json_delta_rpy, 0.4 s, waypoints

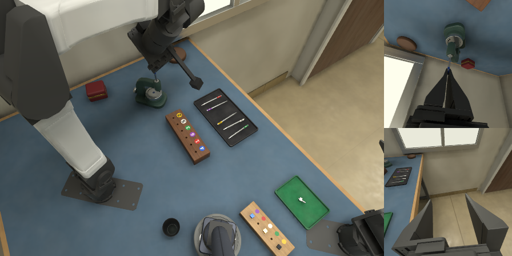R 281 -368 879, 78 52 -34, 60 -78 18, 75. L 360 228 898, 34 51 -79, -84 54 0, 4. Camera -71 34 1349, 51 11 -85, 20 -98 -1

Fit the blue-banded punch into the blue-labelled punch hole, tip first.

{"left": {"position": {"x": 0.7, "y": 0.3, "z": 30.0}, "rotation": {"roll": -0.1, "pitch": -0.7, "yaw": 0.1}, "grip": 0.03}}
